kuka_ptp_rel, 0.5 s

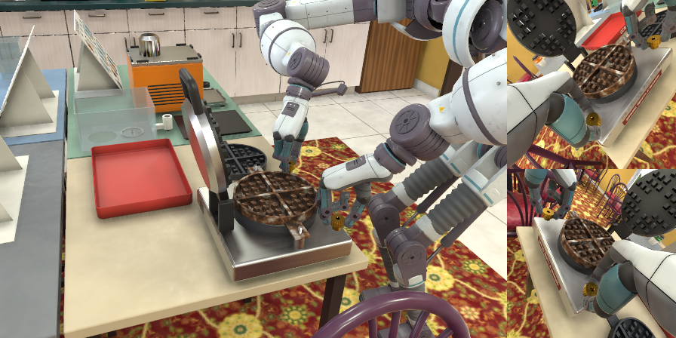R joints 107 23 -96 121 46 -63 55, 538 178 98, -2 0 -100, 62 79 -1, 13, tips 20 33 153, 23 77 155, 9 55 79. L joints 33 111 -40 138 27 -26 75, 474 418 98, 1 0 -100, -98 19 0, 12, tips 22 -35 153, 23 -80 154, 9 -56 78. Torso joints 398. Camera 750 1134 640, -11 -86 -50, -99 10 4

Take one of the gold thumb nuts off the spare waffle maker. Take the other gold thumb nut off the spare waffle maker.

R: PTP_REL {A1 -2.03, A2 -0.99, A3 -0.59, A4 0.04, A5 -4.74, A6 -3.90, A7 6.66}
R: GRIP(0.1)
L: PTP_REL {A1 -2.15, A2 -0.97, A3 0.45, A4 -1.69, A5 -0.66, A6 3.07, A7 -3.25}
L: GRIP(0.0)
